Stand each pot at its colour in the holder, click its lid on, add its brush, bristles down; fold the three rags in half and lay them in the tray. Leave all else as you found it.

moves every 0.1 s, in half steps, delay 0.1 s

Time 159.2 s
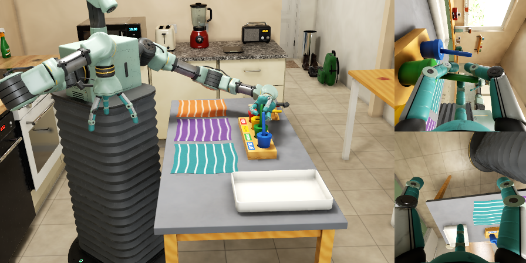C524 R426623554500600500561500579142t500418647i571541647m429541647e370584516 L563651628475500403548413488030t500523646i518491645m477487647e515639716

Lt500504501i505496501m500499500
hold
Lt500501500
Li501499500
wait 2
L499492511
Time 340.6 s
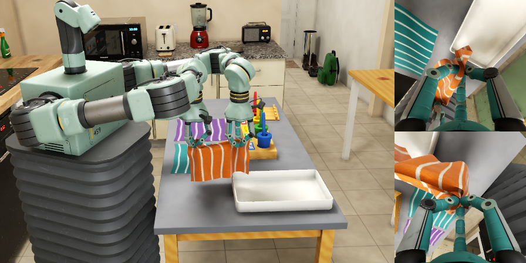C524 R494643544500600500400500499002t500488644i507503642m493504642e479578476 L530643545500600500587500451001t500509643i507497644m492498644e518591614

R518498505504500499500 L521496505500500497500
R540498512509500498500 L543498512500500494500
R559500517513500496500 L561498517500500492500
R580500522514500495500 L581498524501500489500
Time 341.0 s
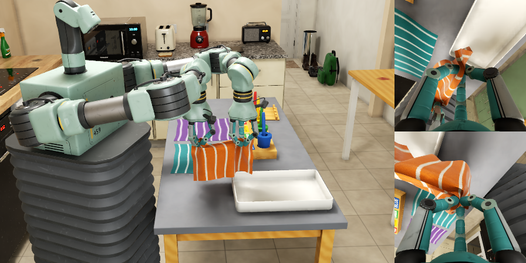C524 R500643546501600504400502499002t500488644i507503642m493504642e479580477 L536643546502600500587498451001t500509643i507497644m492498644e518590614

R594500526517502495500 L593496529501500486500
R603500528519502494500 L602496532499500484500
R603500528520502492500 L605496532499500484500
R606498528520500492500 L605496532501500483500
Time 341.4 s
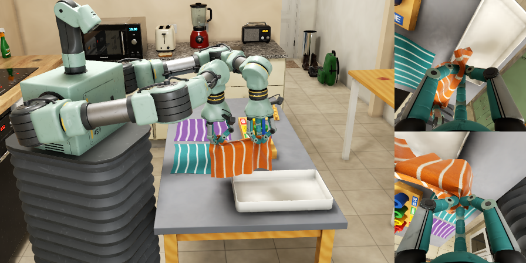C524 R517643551504599514400504500002t500488644i507502642m493504642e480584481 L554643551510600499587491451001t500509643i507497644m492498644e517589615

R605498529520500492500 L603496531502500485500
R603500528520500492500 L600496530502500485500
R599504526520502492500 L598500530501500486500
R581516521517502492500 L582514525501500486500
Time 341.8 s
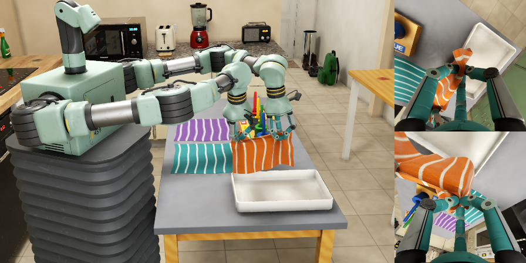C524 R535643556507596525400507501002t500489644i507502642m493504642e481588491 L572643557518598500586485450001t500509643i507497644m492498644e518589613

R552518512 L561526520501498489500
R522514504507500496500 L533524510
R503504500503500497500 L514512504
hold
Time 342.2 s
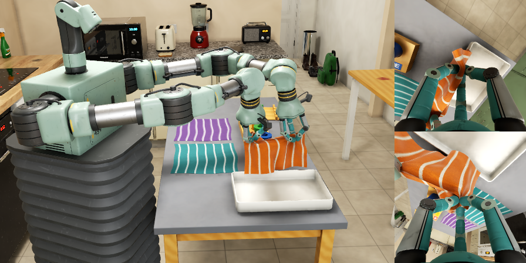C524 R543646558510595530400509502002t500488644i507502642m493504642e481592497 L580647560522598501585481451001t500509643i507497644m492498644e519592611

hold
hold
hold
hold
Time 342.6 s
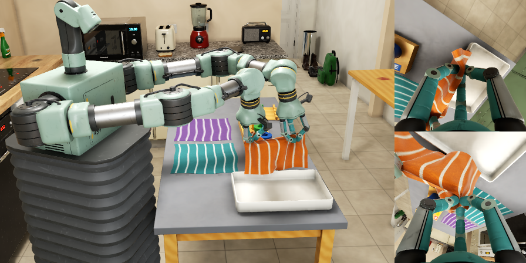C524 R543646558510595531401510502002t500488644i507502642m493504642e481592497 L580647559522597501585481451001t500509643i507497644m492498644e519592611

R493500498
hold
hold
hold
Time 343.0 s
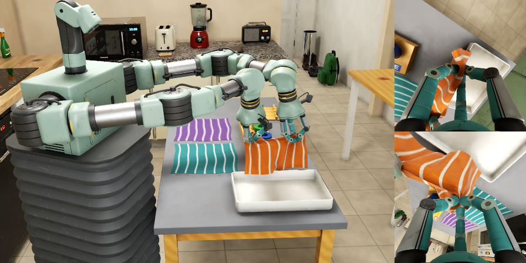C524 R543646558510595531401510502002t500488644i507502642m493504642e481592497 L580648559522597501585481451001t500509643i507497644m492498644e519592611

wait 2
R494508497504502499500 L497504497
R493518495509502498500 L497512494
R496534493514502498500 L498526491503502500500
R498546489519502497500 L496534487504502499500
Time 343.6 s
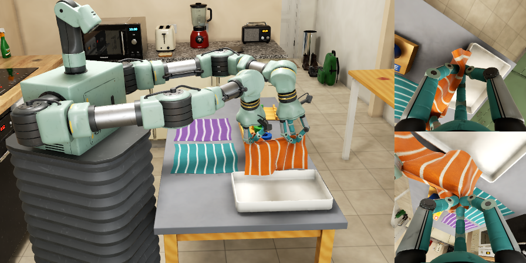C524 R543648558511594533401511503002t500488644i507502642m493504642e481595493 L580649559523597501585481451001t500509643i507497644m492498644e519593611

R498554483519502497500 L497540481
R497554476514502498500 L497542476
R496548469506502497500 L497542467
R496544460499500499500 L496540460497500500500
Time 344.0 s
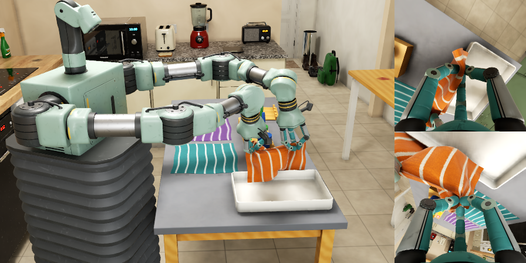C524 R544656556513590541401512505002t500488644i507502642m493504642e481603485 L581656556523597502585481450001t500509643i507497644m492498644e520597607

R495542456493500498500 L497538455
R495538450492500500500 L497536452494500500500
R495536450487500501500 L497532449
R497532446484500501500 L497528446494500500500
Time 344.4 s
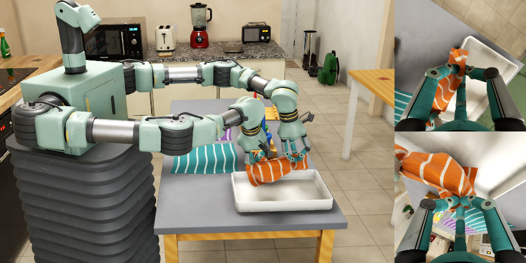C524 R544663548514591538401513504002t500488644i507502642m493504642e481606480 L581663549523597501585481450001t500509643i507497644m492498644e521602601

R495526447483500499500 L498524445
R494522443482500501500 L497522443494500500500
R494520443480500499500 L497520443
R496518442480500499500 L497518443496500498500
